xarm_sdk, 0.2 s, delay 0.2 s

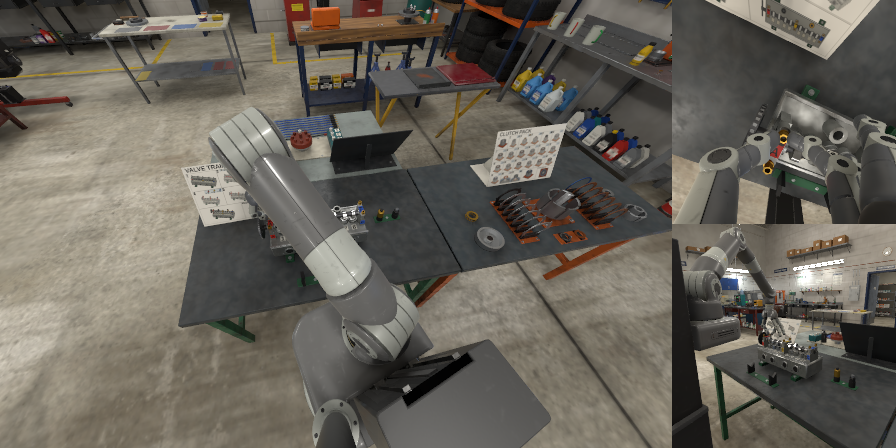R 653 122 204, 0 0 -100, 12 -99 0, 8, tips 0 -17 175, 30 99 175, 0 14 178, -30 95 176. Base. Head -26 55. Camera 5 125 960, 52 -25 -82, -44 -90 0
arm.set_servo_cartesian([652.8, 122.3, 204.3, -179.7, 0.0, 6.6])
arm.set_gripper_position(45)
arm.move_thumb(0.0, -17.4, 175.4)
arm.move_index(30.3, 98.6, 175.1)
arm.move_middle(0.0, 13.9, 177.6)
arm.move_ring(-30.3, 95.3, 176.3)
base.move(0.0, 0.0, 0.0)
head.move(-26.3, 54.9)

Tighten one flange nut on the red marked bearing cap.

arm.set_servo_cartesian([652.0, 122.7, 204.8, -179.9, 0.0, -47.3])
arm.set_gripper_position(0)
arm.move_thumb(0.0, -10.5, 172.9)
arm.move_index(30.3, 98.2, 175.3)
arm.move_middle(0.0, 3.4, 173.7)
arm.move_ring(-30.3, 95.0, 176.5)
head.move(-26.2, 54.9)
